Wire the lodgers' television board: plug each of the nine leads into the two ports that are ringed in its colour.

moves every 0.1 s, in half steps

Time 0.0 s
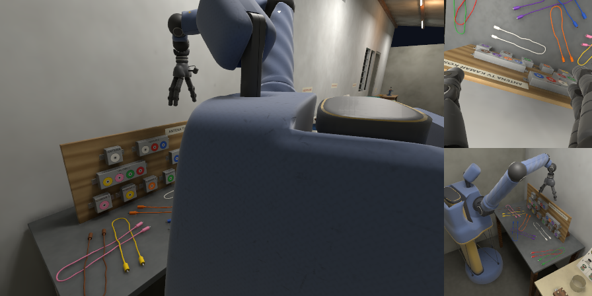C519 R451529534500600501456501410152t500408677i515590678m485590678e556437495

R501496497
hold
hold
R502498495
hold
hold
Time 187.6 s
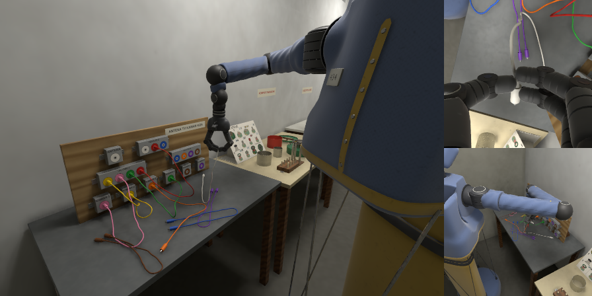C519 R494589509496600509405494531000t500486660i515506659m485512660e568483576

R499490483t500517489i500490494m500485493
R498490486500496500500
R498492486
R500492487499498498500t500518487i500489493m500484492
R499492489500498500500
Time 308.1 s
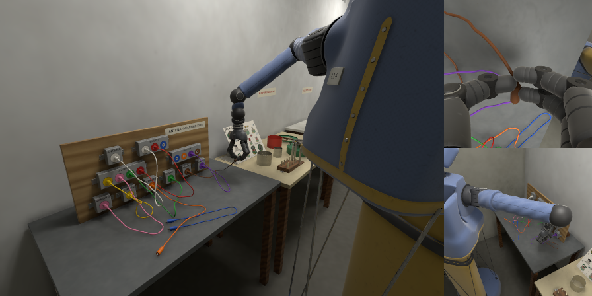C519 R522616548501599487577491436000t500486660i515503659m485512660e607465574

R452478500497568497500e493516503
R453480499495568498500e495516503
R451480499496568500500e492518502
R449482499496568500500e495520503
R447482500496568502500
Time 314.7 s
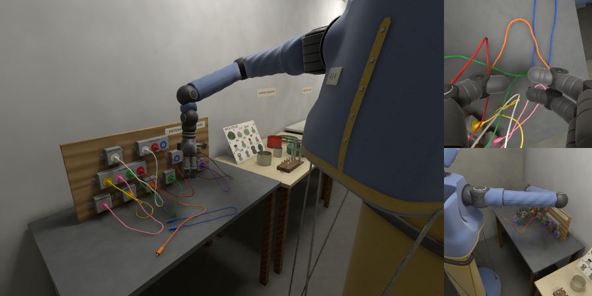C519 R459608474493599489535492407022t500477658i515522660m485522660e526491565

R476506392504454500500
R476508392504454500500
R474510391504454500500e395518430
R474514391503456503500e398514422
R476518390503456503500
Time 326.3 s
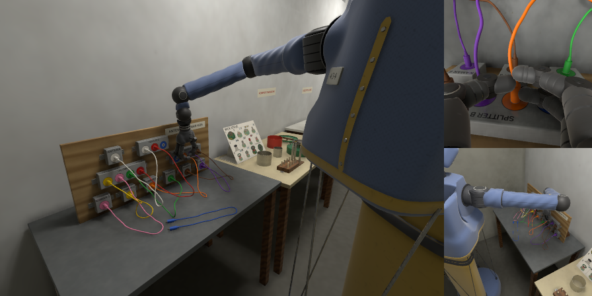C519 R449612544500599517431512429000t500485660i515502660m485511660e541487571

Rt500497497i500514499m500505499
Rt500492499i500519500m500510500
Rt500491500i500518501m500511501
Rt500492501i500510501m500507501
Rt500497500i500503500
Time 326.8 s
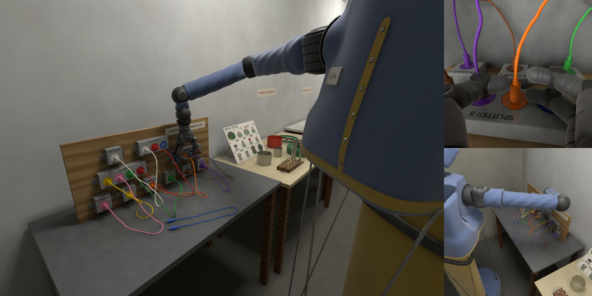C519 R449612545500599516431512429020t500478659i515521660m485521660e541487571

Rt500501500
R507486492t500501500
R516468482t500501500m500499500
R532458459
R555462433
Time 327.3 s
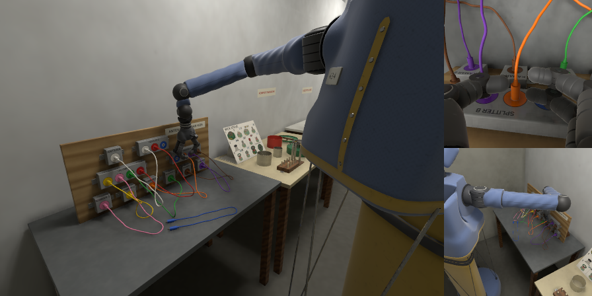C519 R451608542499599516431511429022t500477659i515522660m485522660e543486571

R554476407498494501500
R532488388496484500500
R505500378494474501500
R491508376494470501500e443508482
R487512381492466502500e438506476
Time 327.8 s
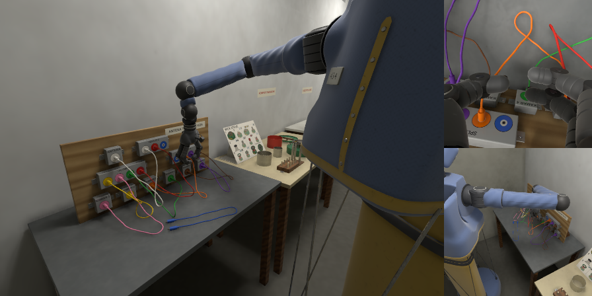C519 R458605512495599513444508418022t500477658i515522660m485521660e537488569

R486510383492464502500
R488510384489462501500
R488512384489462501500
R485516386489460501500
R486520388491460500500e436516466
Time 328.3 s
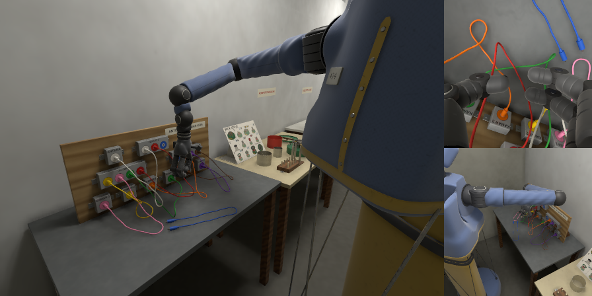C519 R454609484492600504472502404022t500477658i515522660m485521660e519492561

R485532392491462500500
R485546397490464498500
R491566414490466498500
R495586441491470500500
R498596468493474499500e482544480
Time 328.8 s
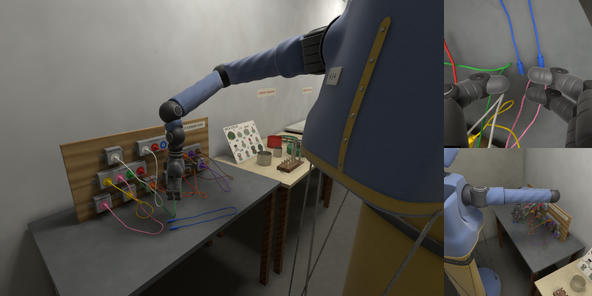C519 R449625456495600494509494401021t500477658i515522660m485521660e502501550

R501590488494482501500e491534486
R504572498496490502500
R503554501498496501500
R503534501
R503512501
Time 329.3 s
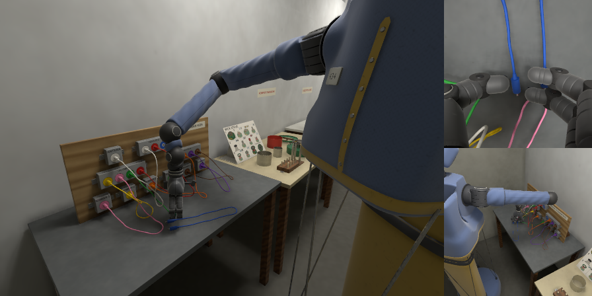C519 R449644454496599491518491402021t500477658i515522660m485521660e499508546

hold
hold
hold
hold
R500508500500486500500
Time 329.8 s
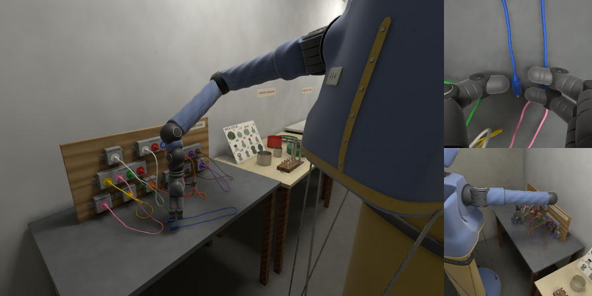C519 R449644455496599490518491402021t500477658i515522660m485521660e500508546

R496520500500476500500
R495526498500478500500
R497526497501484502500
R497522497501490502500
R499518498t500499502
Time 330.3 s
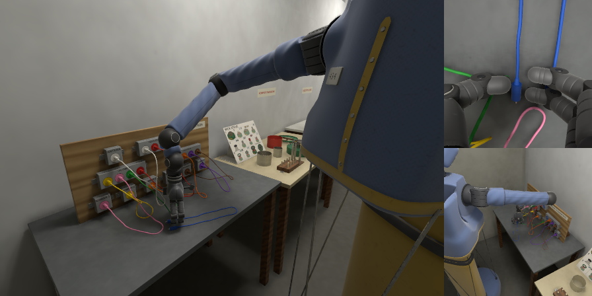C519 R447650455497599490535492407019t500480656i515522660m485521660e497511544

R504514498t500497504
Rt500497503
R504502500t500496503
Rt500496503
R504502500497502499500
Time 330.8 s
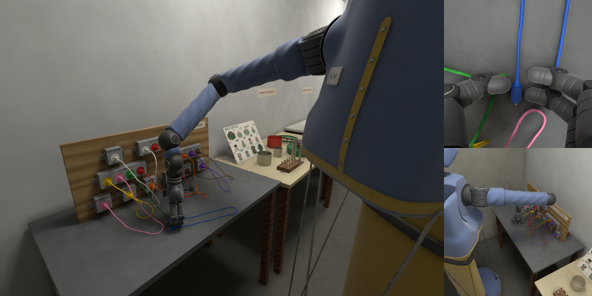C519 R447651454497600491535492407020t500479657i515522660m485521660e497512544

Rt500495504
hold
Rt500503502i500495500m500495500
Rt500503501
Rt500503501i500495500m500495500
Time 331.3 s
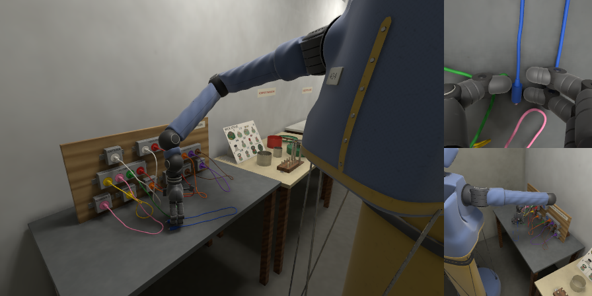C519 R447651455497599490534492406015t500481658i515519660m485518660e498512544

Rt500503501i500495500m500495500
R505504497t500498501i500495500m500495500
Ri500495500m500495500
Ri500495500m500495500
Rt500498501i500495500m500495500
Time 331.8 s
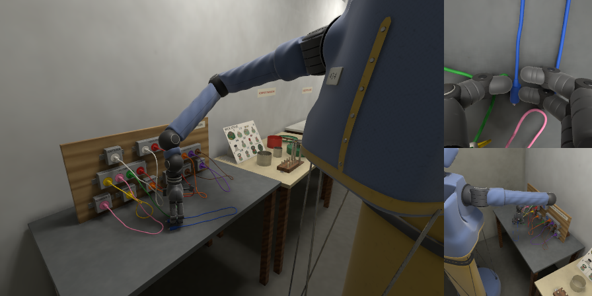C519 R447651455497599490535492407008t500481657i515512660m485511660e498512544

Ri500495500m500500499
Ri500495500m500501500
Ri500495500
Rt500501502i500500499
Rt500509497i500494496m500493496
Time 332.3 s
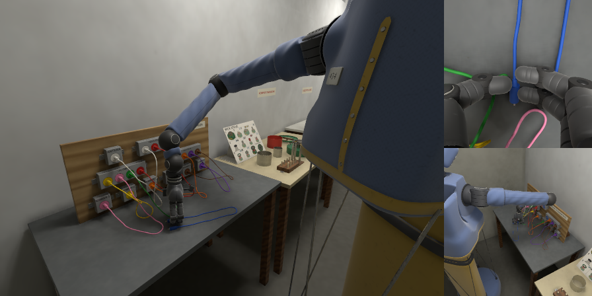C519 R447651455497599490534492407005t500481657i515505660m485511660e498512544

Rt500517492i500488492m500486492
Rt500523487i500483489m500481488
Rt500523486i500484490m500481489
R505492496m500481489
R505474496t500523485i500486491m500480490
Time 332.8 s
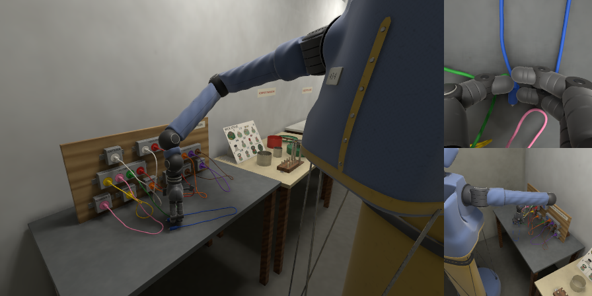C519 R447651455497599490534492406000t500483658i515501657m485509659e498511544

R507446501500504500500t500523484e509472514
R510418508503510501500t500521486i500487492m500481491
R523406527503518501500t500519488i500489493m500483492
R538414549505528502500i500489493
R550426565507534501500t500521486i500487491m500482490
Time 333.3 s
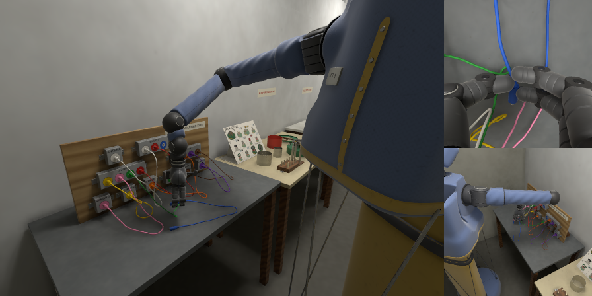C519 R452632461494600493522494403000t500484660i515501659m485508660e506502552

R555438571507536501500t500523484i500485490m500480489
R554446574509538500500t500525482i500484488m500478487
R553450577509542500500
R544452581511542499500
R533452586511542499500e563468531
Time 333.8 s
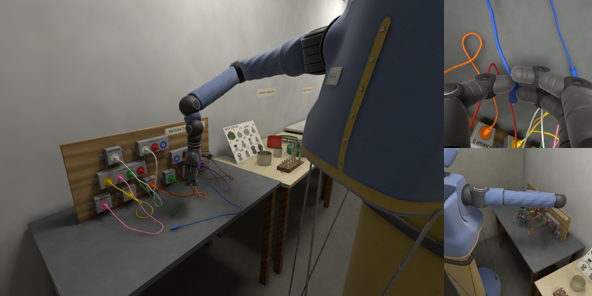C519 R465617482492600502485501401000t500484660i515500659m485508661e526494565

R513454586511542499500
R491458590511542499500
R469464591510540498500
R452470591509538496500
R444480590509534496500
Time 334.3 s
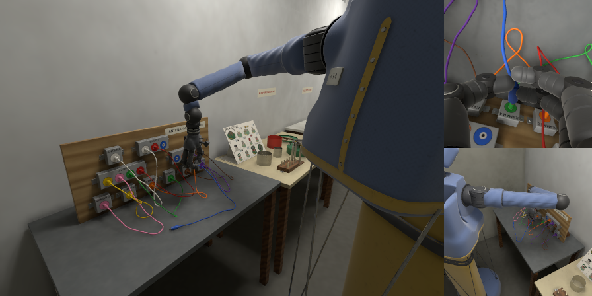C519 R463608504495599511453508412000t500484660i515500659m485508661e536488569

R445494591508530498500
R449506585506520499500
R455518574504510500500e489500496
R459524554e484500494
R466520536
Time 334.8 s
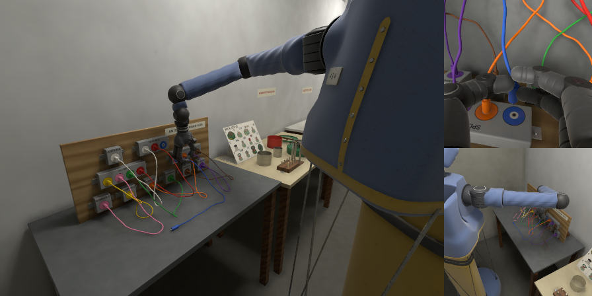C519 R448610529500599516437512424000t500484660i515500659m485508661e534488568

R478512519
hold
Rt500524482i500485489m500479487
R503496497t500521485i500488491m500481489
Rt500518488i500490493m500484492
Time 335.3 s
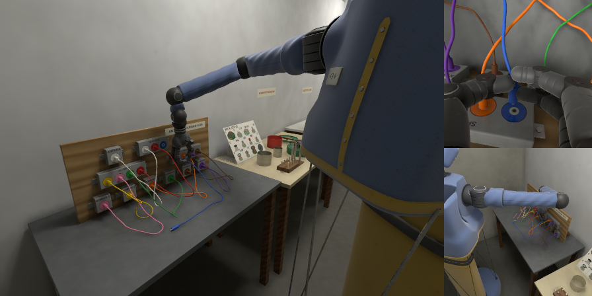C519 R445612531499599517437512424000t500484660i515501659m485508661e532488568

R499496498t500515491i500493495m500487494
R494496501t500514491
R492494502499498498500i500493495
R492494502
R494494501499500498500
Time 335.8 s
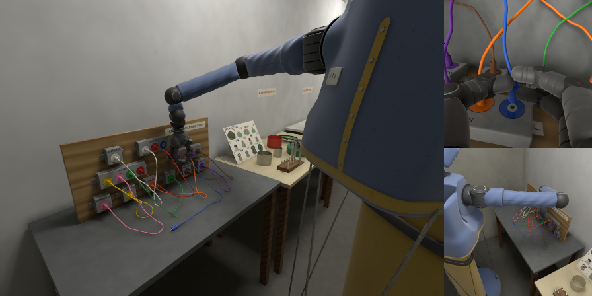C519 R444612532500599516438513423000t500483661i515501660m485508661e531489567

R495496503
R494496505
R493496508
R491496509
R487496510t500516489i500491493m500486492
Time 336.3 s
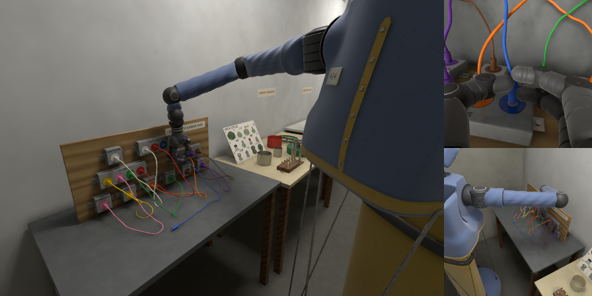C519 R442612533501599516438513423000t500483661i515501660m485508661e530489566

R487498510t500519488i500489493m500484491
R487498510t500521486i500488491m500482490
R491498509t500523484i500486490m500480488
Rt500525482i500484488m500479487
R494496505t500526481m500478486
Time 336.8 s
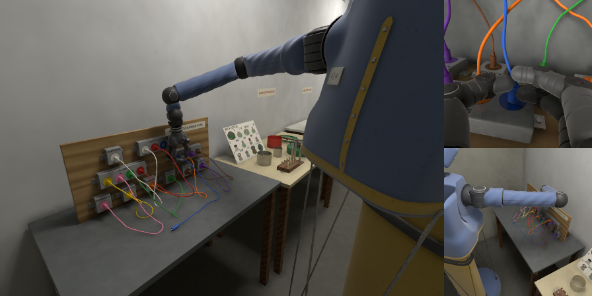C519 R441612534501599516438513423000t500484661i515501660m485508661e529489566

R498496501
R500496500
hold
hold
Rt500523484i500487490m500481488
Rt500512492i500500496m500493494
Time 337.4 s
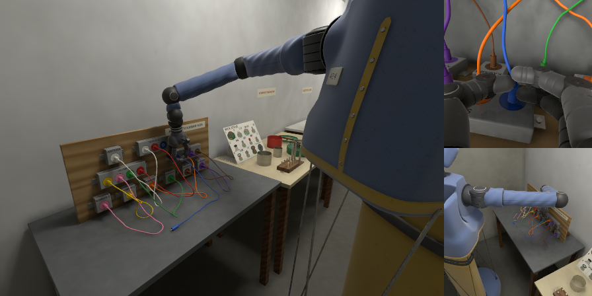C519 R441612534501599516438513423000t500484661i515500660m485508661e529489566

Rt500498498i500515500m500508498
Rt500493499i500520500m500513499
R499496498t500492500i500519501m500514500
Rt500493500i500510501m500508501
Rt500498499
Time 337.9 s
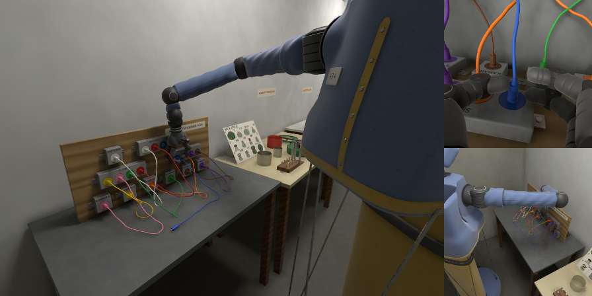C519 R440612535501599516438513423022t500476660i515522660m485522660e529489566

Rt500500499
R507484492
R516466482t500501500i500499500
R535458462
R562462438500498500500
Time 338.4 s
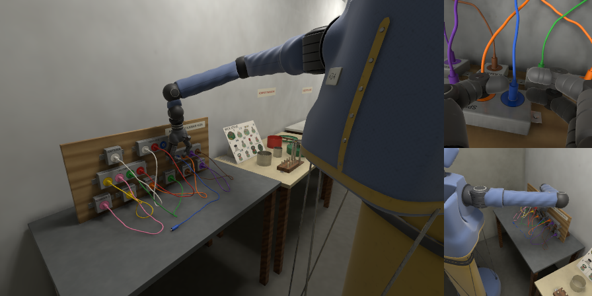C519 R442608532500599516437513423022t500477659i515522660m485522660e532488567

R571474416500488500500
R567486401497474499500
R549494391496464500500
R528500388496456500500e471502489
R512502389495452498500e453504480
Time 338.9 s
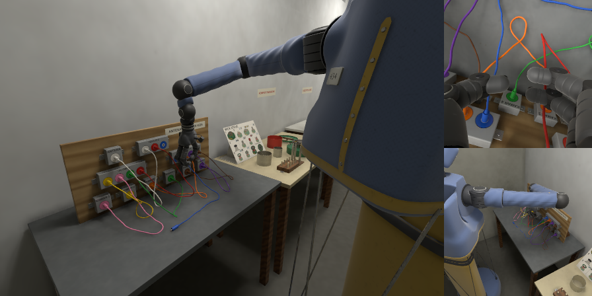C519 R457603508496599514455511411022t500477659i515521660m485522660e531488567

R505504392495448498500e450506477
R501504394495446498500
R496502396493446499500
R494504397493446499500
R493508400495444498500
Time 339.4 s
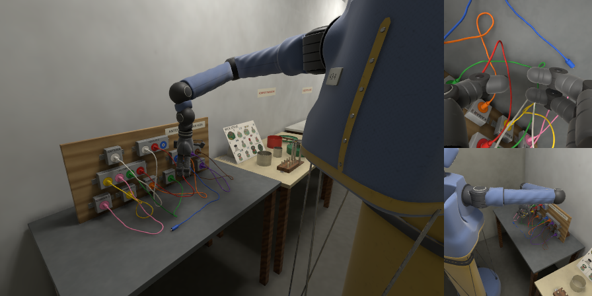C519 R456605477492599506508507401022t500477659i515521660m485522660e515491559

R493514400495444498500
R492524402495446498500e442518461
R494540410495446498500e445524457
R494560421495448498500e453532460
R497580442497452497500
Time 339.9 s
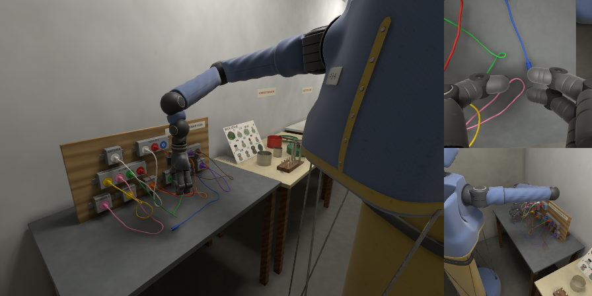C519 R454613454493600500552503415022t500477659i515521660m485522660e497497547

R498596468497456497500
R501598488497462499500
R504588498497472499500
R504572500498482501500e502530495
R503554501e504522498
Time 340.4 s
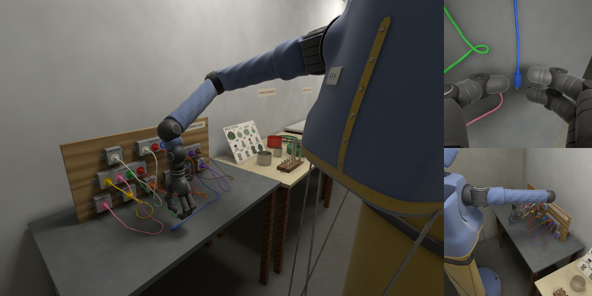C519 R453640447497600496579500439022t500477659i515521660m485522660e493509541

R503532501e504514500
R503512501
hold
hold
hold
